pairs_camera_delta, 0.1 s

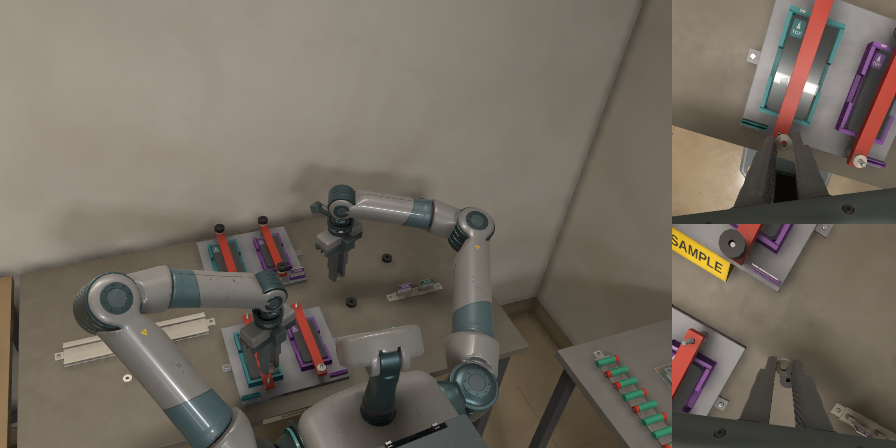R 2 140 1812, -5 76 65, 74 -41 53, 20. L -160 338 1549, -5 75 66, 70 -44 56, 21. Base. Camera 1379, 5 -76 -65

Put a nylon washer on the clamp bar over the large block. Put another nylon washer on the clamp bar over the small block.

R: position x=-57 y=+22 z=-42 rotation rx=+0.0 ry=-1.3 rz=-1.1 grip=-20 | L: position x=-4 y=+17 z=+4 rotation rx=-0.3 ry=-0.2 rz=-0.4 grip=-21 | base forward=+0 left=+0 turn_left=+0.0
